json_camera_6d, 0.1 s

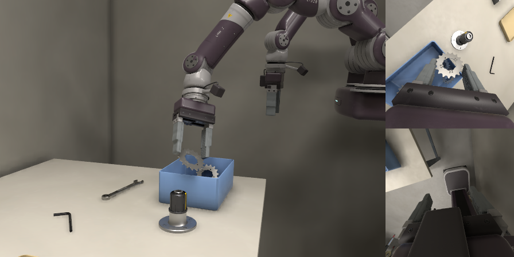R 265 -59 1121, -3 99 15, 35 -13 93, 94. L -4 54 815, -8 95 -29, -90 -19 -39, 64. Camera 308, 3 -99 -15
{"right": {"position": [0.265, -0.059, 1.121], "rotation": [-0.937, -0.077, 0.340, 0.348, -0.131, 0.928], "gripper": 0.094}, "left": {"position": [-0.004, 0.054, 0.815], "rotation": [0.430, -0.234, -0.872, -0.900, -0.193, -0.392], "gripper": 0.064}}

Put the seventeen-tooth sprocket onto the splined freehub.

{"right": {"position": [0.265, -0.059, 1.121], "rotation": [-0.937, -0.078, 0.340, 0.348, -0.131, 0.928], "gripper": 0.094}, "left": {"position": [-0.007, 0.062, 0.782], "rotation": [0.220, -0.439, -0.871, -0.968, -0.209, -0.139], "gripper": 0.053}}
